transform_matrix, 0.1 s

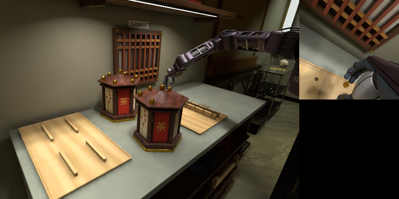R 478 -502 114, -1 2 -100, 44 -90 -2, 30, tips 12 18 105, 20 61 105, 5 61 105, -8 34 55, -18 32 50. Base. Camera 619 519 446, -3 -93 -37, -100 1 6
matrix: 0.900 0.437 -0.012 0.478 0.437 -0.899 0.018 -0.502 -0.003 -0.022 -1.000 0.114; gripper: 0.030; thumb: 0.012 0.018 0.105; index: 0.020 0.061 0.105; middle: 0.005 0.061 0.105; ring: -0.008 0.034 0.055; little: -0.018 0.032 0.050
base: 0.000 0.000 0.000

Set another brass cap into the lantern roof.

matrix: 0.949 0.315 -0.011 0.473 0.316 -0.949 0.021 -0.549 -0.004 -0.023 -1.000 0.088; ring: -0.008 0.033 0.055; little: -0.018 0.033 0.049
